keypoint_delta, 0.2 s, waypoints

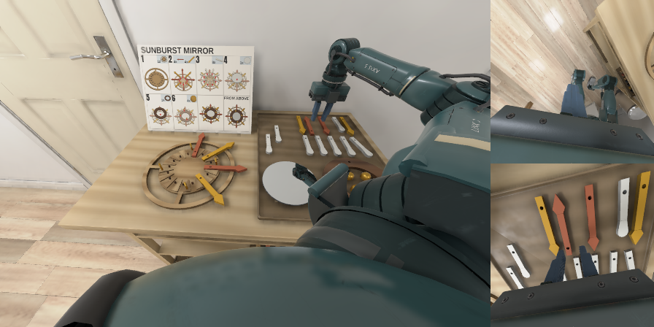R 276 320 553, -2 100 0, 100 2 0, 28. L -377 213 8, 2 100 0, 81 -1 58, 0. Base. Head -37 46. Camera 1188, 0 72 70, 100 0 0

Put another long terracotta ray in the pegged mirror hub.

R533515527502500505502499501 L500500500504500503496500498 B500500500
